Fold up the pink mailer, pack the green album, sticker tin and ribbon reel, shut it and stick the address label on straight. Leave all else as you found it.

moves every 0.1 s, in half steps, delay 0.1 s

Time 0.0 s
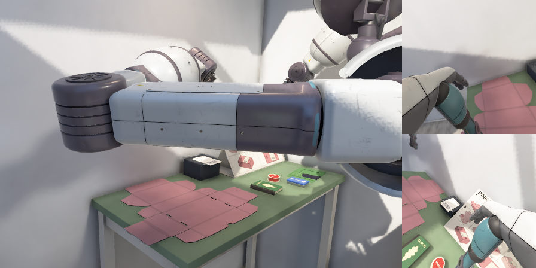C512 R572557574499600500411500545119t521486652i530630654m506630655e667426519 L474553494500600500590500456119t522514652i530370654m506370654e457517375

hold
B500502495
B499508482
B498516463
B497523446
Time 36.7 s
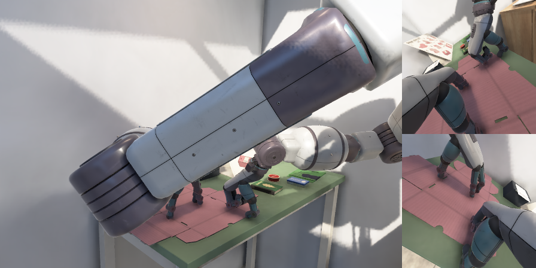C512 R536615484512598487430518569008t524522635i530552580m507550580e661554499 L490610484499600503437501422118t522509652i530370654m506370654e473541355

hold
hold
hold
Lm502513502
hold
hold
hold
hold
hold
Lt501499500
hold
hold
hold
hold
Lt502499500
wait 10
Lm503513502
hold
hold
hold
hold
Lm502513503
hold
hold
hold
hold
hold
R491510513
R490510514
Lm501513503
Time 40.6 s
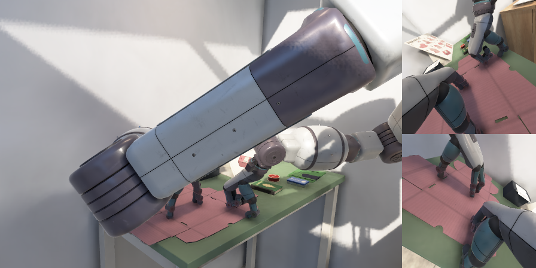C512 R536615484512598487430518569009t524522635i530552580m507550580e661554499 L490610484499600503437501422119t523509651i530370654m506369654e473541355

R490510514
R490510514
Lm502514502
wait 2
R491510513
hold
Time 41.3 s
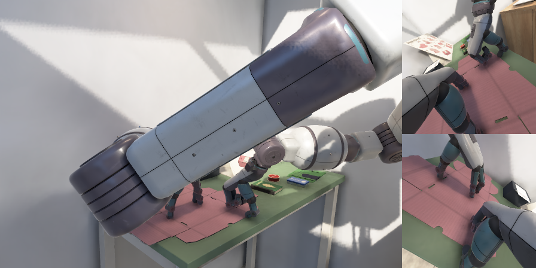C512 R536615484512598487430518569010t524521636i530552580m507550580e660554499 L490610484499600503437501422119t523509651i530370654m506370654e473541355

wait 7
Lt500499501
hold
hold
Lm502513503
hold
hold
Lt500499500
hold
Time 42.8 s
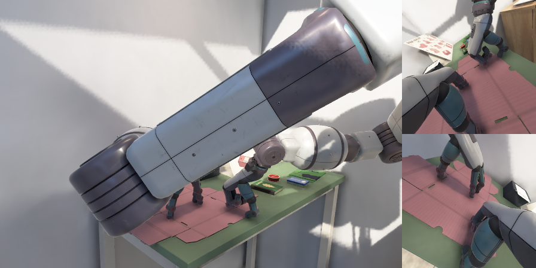C512 R536615484512598487430518569010t525521636i530552580m507550580e660554499 L490610484499600502437501422118t523508652i530370654m506370655e473541355

hold
hold
hold
hold
Lm502513502
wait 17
Lm502513503
R491508513
R491506513
hold
R491504511
R491502511
hold
R493500511
R493496511
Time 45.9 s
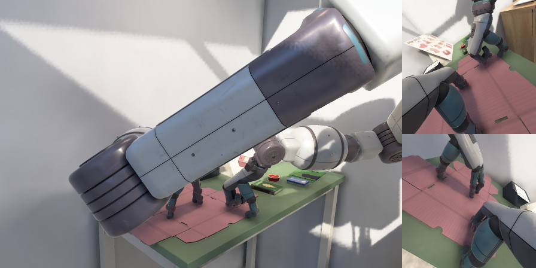C512 R536615484512598487430518570010t525521637i530552580m507550580e660554499 L490610484499600502437501422118t523509652i530370654m506370655e473541355

R493494511
R493492511
R493492511
Lm501513502
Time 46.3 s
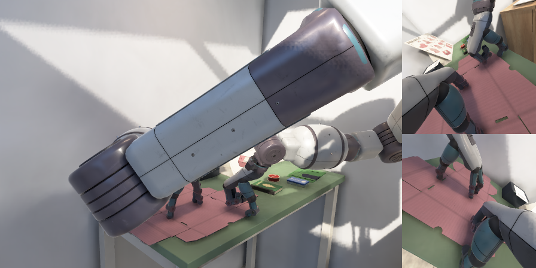C512 R536614485512598488430517570010t525521637i530552580m507550580e661554499 L490610484499600502437501422118t523508652i530370654m506370655e473541355

hold
Lt499499500
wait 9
Lt499498500
hold
hold
hold
Lt498498501
hold
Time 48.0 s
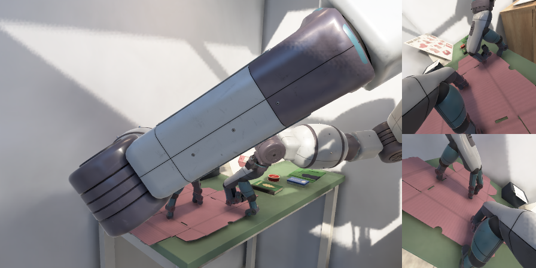C512 R536613485512598487430517570010t525521637i530552580m507550580e661554499 L490610484499600502437501422119t523509651i530370654m506370654e473541355

Lm501512503
hold
hold
hold
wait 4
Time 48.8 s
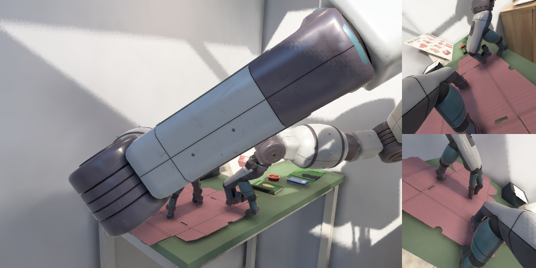C512 R536613485512598487430517570009t525521637i530552580m507550580e661554499 L490610484499600502438501422118t523508652i530370654m506370654e473541355

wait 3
Lt498499500
hold
hold
R491494511
R491486511
R490480514
R486476515
R484474517
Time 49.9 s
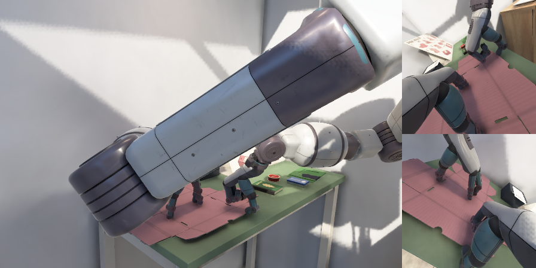C512 R536611485512598487430517570010t525521637i530552580m507550580e660553500 L490610484499600502438501422118t523508652i530370654m506370654e473541355

R481474520 Lt498499500
R478474523
R475474527
R472476532 Lt498499500m502513502
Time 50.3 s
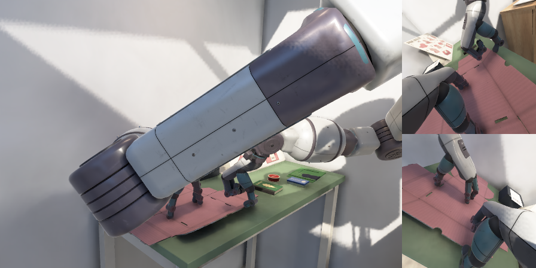C512 R534606486512598487430517570010t525521637i530552580m507550580e658552501 L490610484499600502438501422118t522508652i530370654m505369654e473541355

R468484533500500500500
R467492535506500506500e488490508 Lt498499500
R467502535515500514500e501496502
R469514535521500521500
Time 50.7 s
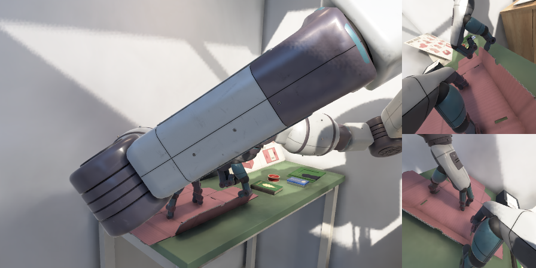C512 R529600491511599488430516570008t524522635i530552580m507550580e655550503 L490610484499600502438501422118t522508652i530370654m505370654e473541355

R472524532523500522500
R472526532524500524500
R469520530527500527500
R469502530528500529500 Lm502512503
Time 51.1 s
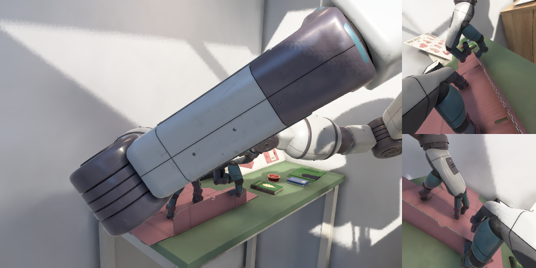C512 R523602497497600503429496571005t524526633i530552580m507550580e657552502 L490610484499600502438501422119t522509652i530370654m506370654e473541355

R474504525527500527500
R474508525524500524500
R475514522522498523500e513518479
R477522522521498521500e511518480
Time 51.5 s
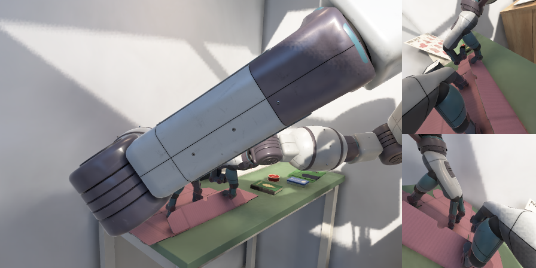C512 R518602503480596520433471568005t524526634i530552580m507550580e660556497 L490610484499600502438501422118t522509652i530370654m506370654e473541355

R479530521518500519500e508522477 Lm502512503
R480536523512502513500
R480538523
R480538525 Lt500499500m503513503
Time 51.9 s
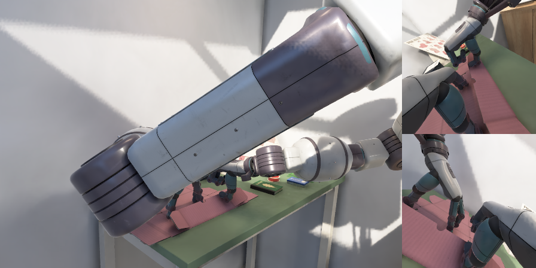C512 R516603504468590530436456563004t524527630i530552580m507550580e663558494 L490610484499600502438501422118t521508652i530370654m505369654e473541355

R482534524
R489518518501504498500 Lt501499500m504513503
R499500509498504494500
R509492495490504488500 Lt502499501
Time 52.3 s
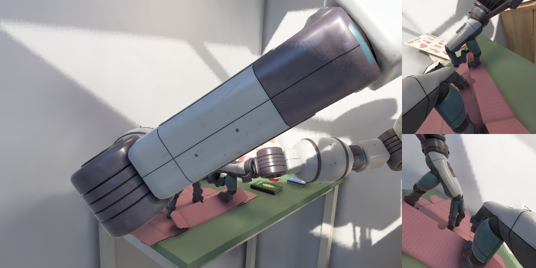C512 R516604504469590529435457563003t524528630i530552580m507550580e663558494 L490610484499600503438501422118t521508652i530370654m505369655e473541355

R519490482483502480500e496480520
R531494470478500475500e495476525 Lt499499500
R536498466475500474500e496480520
R537508464475500474500e498486515 Lt498499500m501513502
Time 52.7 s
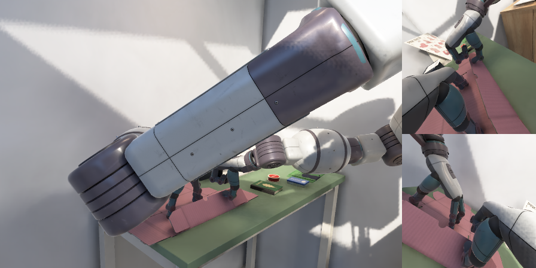C512 R520601501479596520432471567003t524527633i530552580m507550580e662555497 L489610484499600502438501422118t524508652i530370654m507369655e473541355

R536506466478500477500 Lt498499500m501513502
R532494469487500483500 Lm501513502
R531480472493498492500
R526474484498484501500 Lt498498500
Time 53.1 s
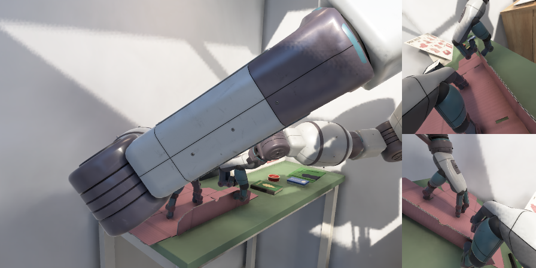C512 R528602493493599507430490570004t524527633i530552580m507550580e663553499 L489610484499600502438502422118t523509652i530370654m507370654e473541355

R523474501498470507500 Lm500512502
R522474512499462509500 Lt497498500
R521474514499460509500e564428539 Lm500512503
R521476513497458509500
